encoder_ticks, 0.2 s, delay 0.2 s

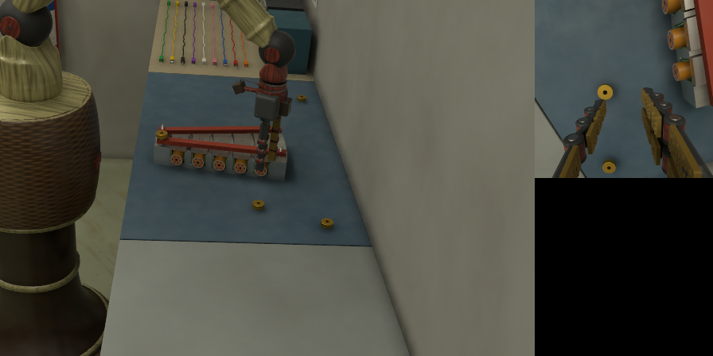R joints 14 26 27 79 1 49 0, 650 -156 127, -1 1 -100, 25 97 1, 45. Torso joints 279. Base. Camera 641 -1599 935, 1 86 -51, 99 4 10
2212,2345,2352,2947,2057,2604,2044,45,279,0,0,2048

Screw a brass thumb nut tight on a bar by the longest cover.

2227,2476,2291,2793,2051,2682,1546,45,279,0,0,2048
